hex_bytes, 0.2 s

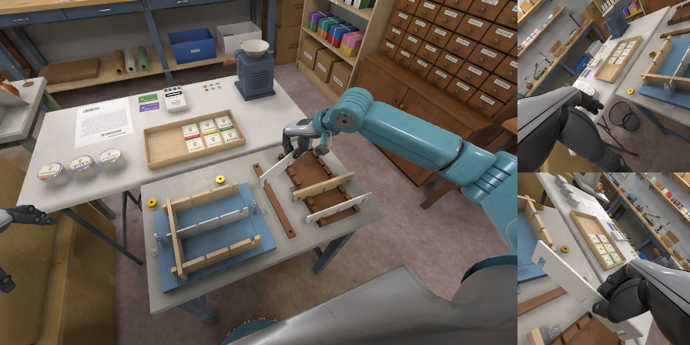R 100 466 436, 0 100 0, -71 0 70, 0, tips 15 40 124, 23 54 125, 6 54 125. L -418 403 138, -1 100 0, 3 0 -100, 96, tips 15 12 123, 21 -106 124, 4 -106 125. Base. Camera 621, 0 79 62, 100 0 0

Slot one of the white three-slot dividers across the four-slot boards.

9D78928028087ED64EFFF800800800800800800800800800800800800800800800000800800800800800800800800800800800800
